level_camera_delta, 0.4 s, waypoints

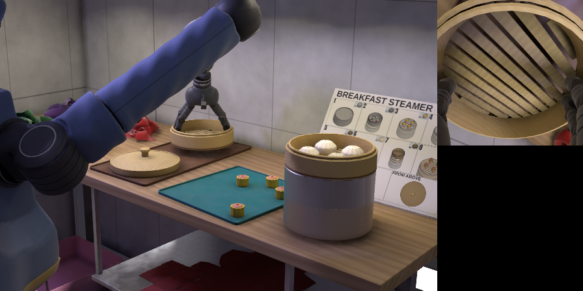R -57 559 2097, -2 95 31, -100 -1 -4, 152, tips 0 -88 178, 15 86 180, -15 87 180. Base. Camera 1455, 0 28 96, 100 0 0

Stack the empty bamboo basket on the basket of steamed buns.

R536444435t500482491i500516492m500512495 B500500500
